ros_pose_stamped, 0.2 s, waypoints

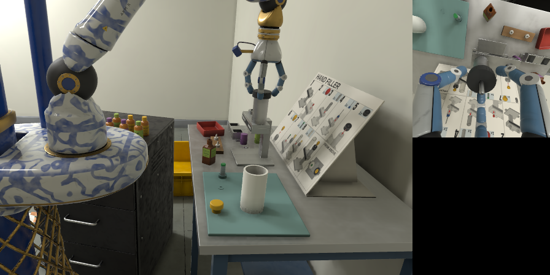R 558 122 1033, 0 1 -100, 35 94 1, 61, tips 0 -38 146, 33 20 146, -33 19 146. Base. Camera 296 -801 1234, 11 93 -35, 99 -9 5
pose: {position: {x: 0.5580, y: 0.1222, z: 1.0330}, orientation: {x: -0.180, y: -0.984, z: -0.005, w: 0.002}}
gripper: {position: 0.0608}
thumb: {thumb_x: 0.0000, thumb_y: -0.0384, thumb_z: 0.1462}
index: {index_x: 0.0331, index_y: 0.0196, index_z: 0.1461}
middle: {middle_x: -0.0333, middle_y: 0.0191, middle_z: 0.1460}
base: {forward: 0.0000, left: 0.0000, turn_left: 0.000}

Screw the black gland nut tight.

pose: {position: {x: 0.5582, y: 0.1223, z: 1.0328}, orientation: {x: 0.072, y: -0.997, z: -0.007, w: 0.000}}
gripper: {position: 0.0607}
thumb: {thumb_x: 0.0000, thumb_y: -0.0380, thumb_z: 0.1461}
index: {index_x: 0.0331, index_y: 0.0195, index_z: 0.1461}
middle: {middle_x: -0.0334, middle_y: 0.0192, middle_z: 0.1460}
base: {forward: 0.0001, left: -0.0001, turn_left: 0.000}
